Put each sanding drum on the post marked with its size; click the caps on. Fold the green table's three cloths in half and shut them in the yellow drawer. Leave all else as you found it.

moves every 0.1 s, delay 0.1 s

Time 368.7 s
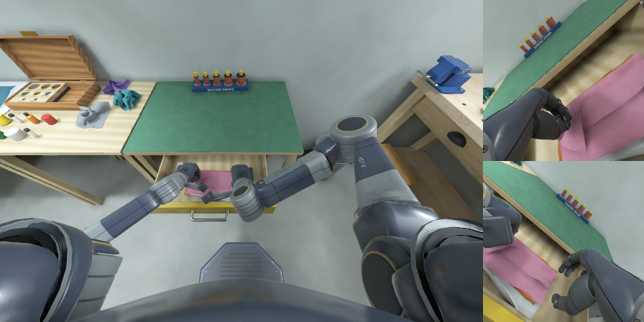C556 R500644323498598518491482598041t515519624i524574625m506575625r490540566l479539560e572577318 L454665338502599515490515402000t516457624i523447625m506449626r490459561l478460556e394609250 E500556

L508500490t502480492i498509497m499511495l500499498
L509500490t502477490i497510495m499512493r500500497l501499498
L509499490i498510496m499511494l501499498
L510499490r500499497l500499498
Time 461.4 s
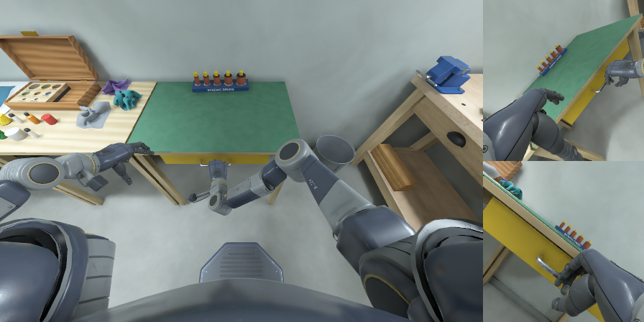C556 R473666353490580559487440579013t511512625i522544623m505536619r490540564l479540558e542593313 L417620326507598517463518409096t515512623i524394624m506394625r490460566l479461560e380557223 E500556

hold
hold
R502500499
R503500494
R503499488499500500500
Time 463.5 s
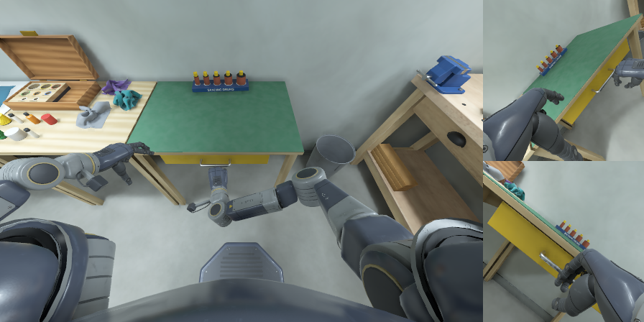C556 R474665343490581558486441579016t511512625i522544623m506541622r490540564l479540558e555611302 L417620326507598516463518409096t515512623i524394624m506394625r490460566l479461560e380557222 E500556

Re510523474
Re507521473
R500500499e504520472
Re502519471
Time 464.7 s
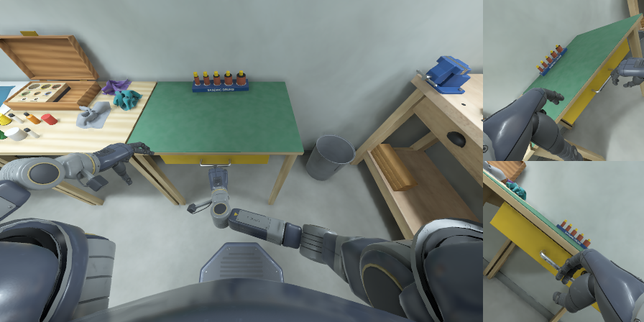C556 R475665341490582556485443581026t514523625i524562626m507564626r490540566l479539559e559632268 L417620326507598516463518409096t515512623i524394624m506394625r490460566l479461560e380557223 E500556

R513489485495498500500t500476499i499529499m500527499
R515487485496498499500t500475499i499527499m500527500
R517486486496498499500t500481499i499519499
R518485488495499499500
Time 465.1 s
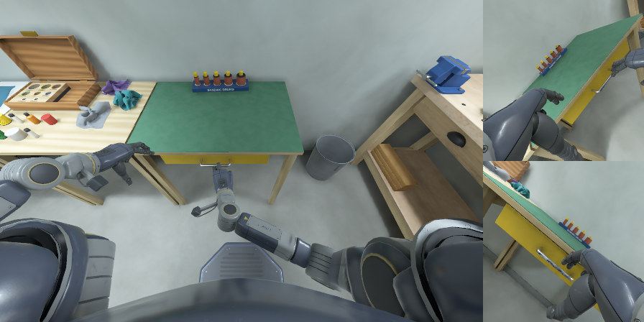C556 R480660335489586549482449584092t515494624i524601625m507600626r490540566l479539559e562635254 L417620326507598516463518409096t515512623i524394624m506394625r490460566l479461560e380557223 E500556

R519484489495499499500i500502499
R519484491496498499500
R519485492496498499500
R520484493496498499500
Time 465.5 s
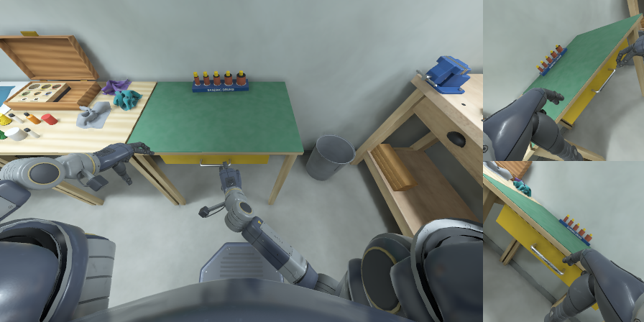C556 R488653330489590543479456587096t515488623i524602625m506606626r490540566l479539559e558635235 L417620327507598516463518409096t515512623i524394624m506394625r490460566l479461560e380557223 E500556

R522483494496498499500
R524481494496498498500
R525480494496499498500
R527479495496499499500
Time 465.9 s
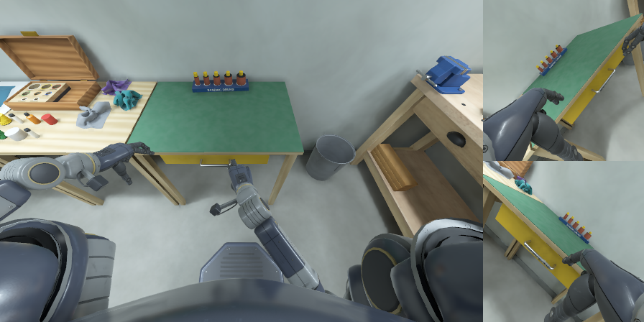C556 R498645328490593537476462589096t515488623i523601626m506606626r490540566l479539559e555633227 L417620327507598516463518409096t515512623i524394624m506394625r490460566l479461560e380557223 E500556

R528478496496498499500
R529477496496498498500
R529477496496499498500
R528478496496499499500
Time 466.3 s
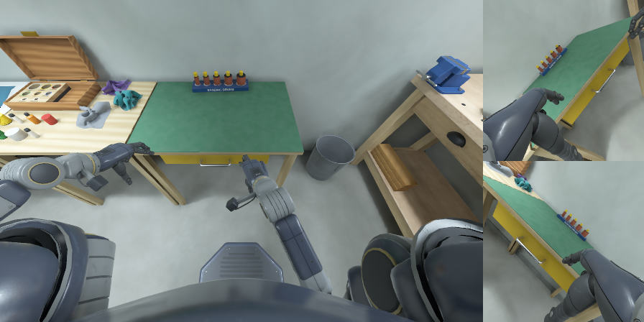C556 R510636326491595531473468591096t515488623i523601626m506606626r490540566l479539559e555632225 L417620327507598516463518409096t515512623i524394624m506394625r490460566l479461560e380557223 E500556

R526479496496498499500
R524481497495498499500
R522483498495498498500
R519486498496498498500
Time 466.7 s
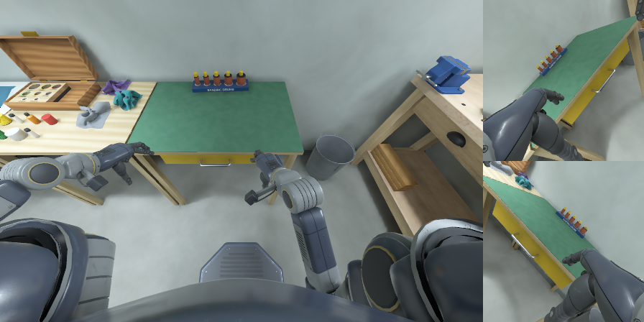C556 R521627324492597524470475592096t515488623i523601626m506606626r490540566l479539559e555634231 L417620327507598516463518409096t515512623i524394624m506394625r490460566l479461560e380557223 E500556

R516488498496499499500
R511491498496499499500
R507495499496499499500
hold
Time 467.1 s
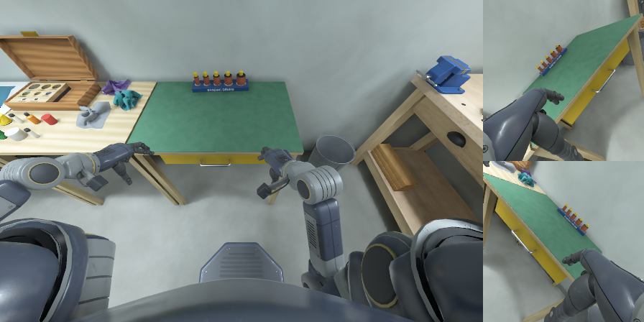C556 R527623323494598518468481593096t515488623i523601626m506606626r490540566l479539559e557635242 L417620327507598516463518409096t515512623i524394624m506394625r490460566l479461560e380557223 E500556

hold
R501499499
hold
hold
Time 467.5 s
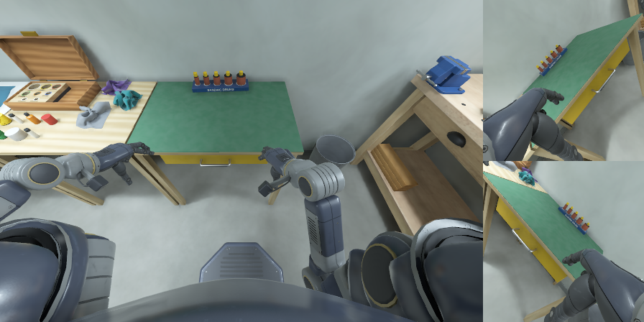C556 R527622323494598517468482593096t515488623i523601626m506606626r490540566l479539559e558635245 L417620327507598516463518409096t515512623i524394624m506394625r490460566l479461560e380557223 E500556

hold
hold
hold
hold
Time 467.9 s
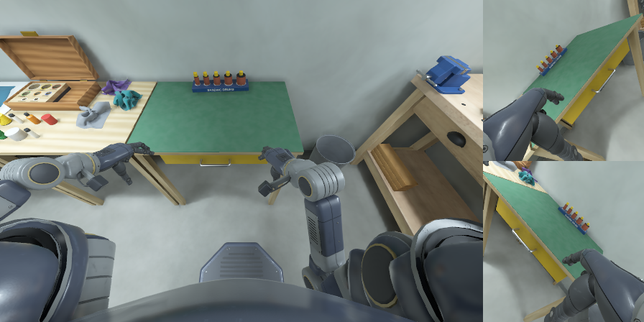C556 R527622323494598517468482593096t515488623i523601626m506606626r490540566l479539559e559635245 L417620327507598516463518409096t515512623i524394624m506394625r490460566l479461560e380557223 E500556

hold
hold
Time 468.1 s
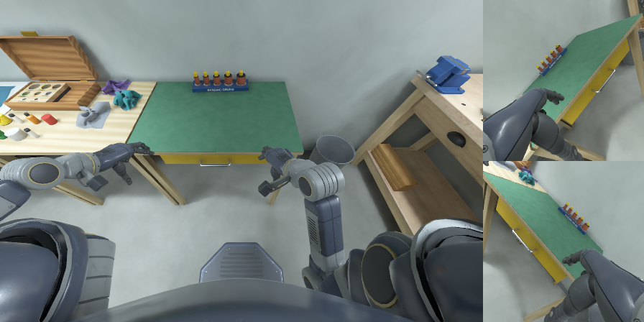C556 R527622323494598517468482593096t515488623i523601626m506606626r490540566l479539559e559635245 L417620327507598516463518409096t515512623i524394624m506394625r490460566l479461560e380557223 E500556

hold
hold
hold
hold
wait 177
done
